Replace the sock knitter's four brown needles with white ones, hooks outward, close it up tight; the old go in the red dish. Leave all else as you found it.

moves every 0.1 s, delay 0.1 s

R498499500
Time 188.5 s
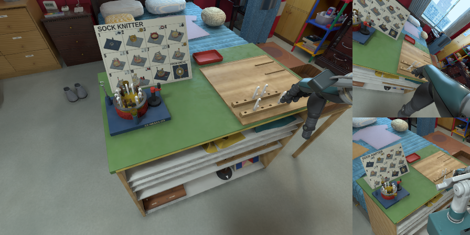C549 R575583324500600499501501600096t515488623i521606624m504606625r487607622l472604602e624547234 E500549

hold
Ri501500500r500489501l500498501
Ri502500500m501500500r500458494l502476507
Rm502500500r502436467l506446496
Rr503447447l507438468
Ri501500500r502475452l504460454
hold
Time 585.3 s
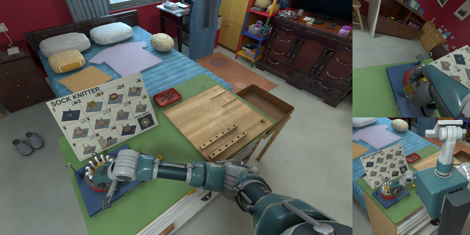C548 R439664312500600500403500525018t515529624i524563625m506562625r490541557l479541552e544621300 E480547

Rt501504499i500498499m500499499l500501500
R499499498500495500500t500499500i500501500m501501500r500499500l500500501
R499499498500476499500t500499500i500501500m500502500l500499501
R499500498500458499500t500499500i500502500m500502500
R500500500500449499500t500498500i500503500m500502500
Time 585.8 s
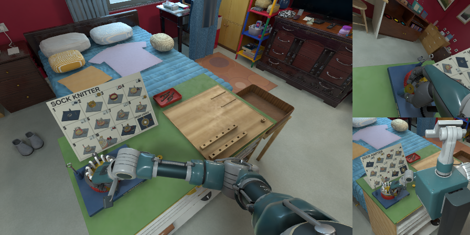C547 R439663312500600500401500513022t514527625i524564625m506564625r490541557l478541552e544619303 E480547

R501500500500447500500t500496499i500505500m500504499
R500499500500445500500
R500499499499444500500t500498500m500503500r500500502l501500501
R500499499499443500500r500500504l501499504
R500500498500443500500t500501500r500499504l501499503
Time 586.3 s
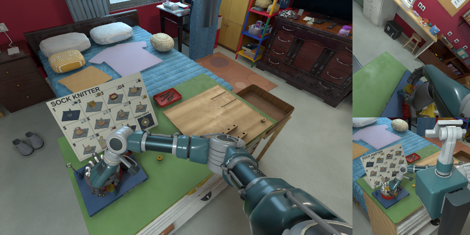C548 R439663312500600501429501429030t515523624i524569625m506568625r490540557l478540552e532607314 E480547

R500500498500443499500r500500506
R500500498500446499500l500500502
R501500499500463499500
R501500499500483499500r500500502
Rl500500502
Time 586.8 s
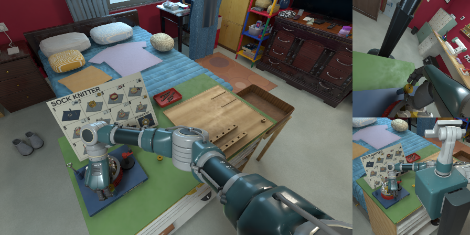C547 R440663312499600500512500401030t515524624i524569625m506569625r490540564l478539557e508599313 E480547

hold
R501500499r500500501
Rt500504500i500496500m500495500l501500501
R501500499
R502501499i500496500
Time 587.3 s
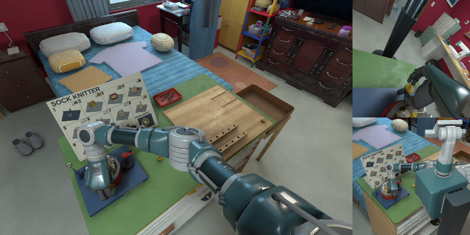C548 R439663312500600500513500401026t515526624i524568625m506567625r490540566l479539559e507598313 E480547

Rt500503500i500496500m500495500l500500501
R501500499t500498500i500496500m500501500
Ri500496500m500501500
R500500499501510500500i500495500
R499500499501530500500i499495500
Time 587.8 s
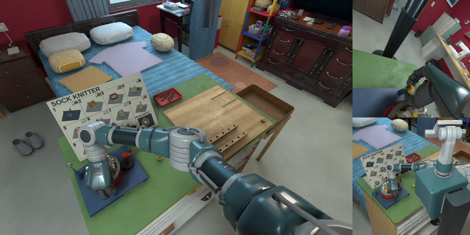C548 R440663312500600500513500401023t514526624i524562625m506566625r490540566l479539560e509599313 E480547

R500500499500548500500t501503500i499499500m500498500
R500499499499555501500t501510498i498496498m500495498r500501498l500500498e553518503
R499499500500556501500t502516496i498493497m500492497r500500497
R498499500500557501500t502515496i498492497m500491496l501500497
R498499500500557501500t501513496r500500497l501501497
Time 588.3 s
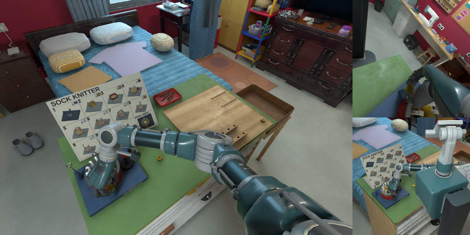C548 R439664312501600500443501418019t515529624i524561625m506565625r490540565l479539558e528606314 E480547

R498499499500555501500r500500497e536520483
R498499499500554501500r500500497l500500498e525528474
R498499500500554501500r500500497l500500498
R498499500500548501500
R499498501501530500500r500500497l500501498
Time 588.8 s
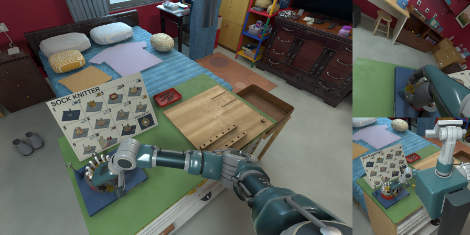C547 R439664312500600499400500508018t516529623i524561625m507565625r491540560l479540554e544620302 E480547

R499498501501512500500t500512497m499492497r500501497l500501498
Rt499508498i499494498m499494498l500501498
Rt499510498l500501498
Rt499511497i499494498r499501499
R500499500t500505499i499497499m500497499l501500500
R500499500500498500500t500499500i499500500m501500500r500500501l500499501
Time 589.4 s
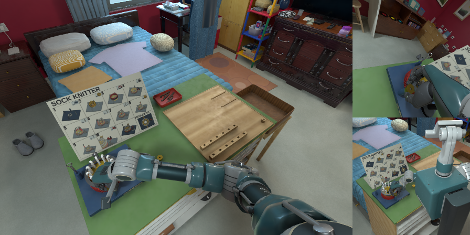C547 R439664312500600500403500525019t516529624i524561625m506564625r490541556l478542551e544622300 E480547

R500499500500483499500i500501500m500501500
R500500500501463499500t500498500i500502500m500502500
R500500500501449499500t500498500i500502500m500502500e490471530
R500500500500445500500t500497500i500503500m500503500
R500500498499444500500
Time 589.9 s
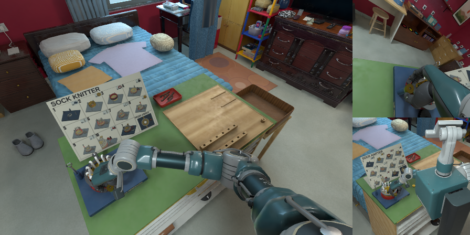C548 R439664312501600501403501476025t516526624i524565626m506567625r490541558l478541552e540612309 E480547

R500500498499443500500t499500500
R500499498500443500500t500501500i499499499
R499499498500443500500t500501500i500501500l500500501
R500499498500442499500i500503500r500499503
R500499498499442499500t500499500l500500502
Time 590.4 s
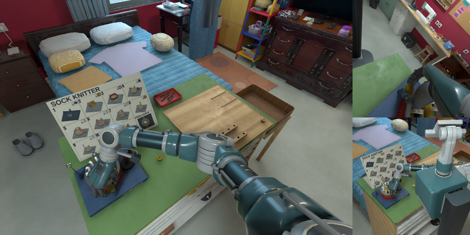C548 R439664312500600501455501410027t516526624i523566625m506569625r490541558l478541552e524605314 E480547

R500499498499456499500r500498503
R500499498500478499500t499499500m500501500r500500502l501498503
R501499499500493500500r500500502l501498503
R501499500500499500500r500500502l501499503
Rr500500502
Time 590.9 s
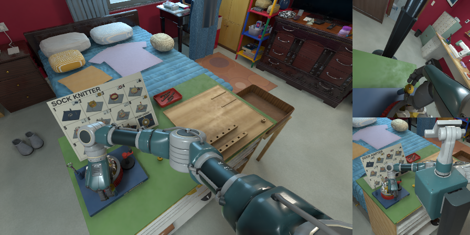C548 R440664312499600500514500401029t515525624i524569625m506569625r491540562l479539556e507599312 E480547

Rt500502501i500496500m500496500r499501504l500500503
Rt500504501i500495500m500495500
Rt500504500i500495500m500495500l500500502
Rt500506500i500494500m500495500
Rt500501500i500494500m500495500
